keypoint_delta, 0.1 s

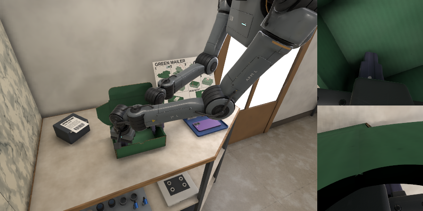R 10 612 695, 8 99 11, 93 -12 34, 34. L -141 633 595, -2 99 15, 97 6 -24, 0. Base. Camera 1449, 1 56 83, 100 -3 0

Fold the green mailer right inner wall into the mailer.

R505500502506499503497500500 L502508500500499502500499502 B500500500
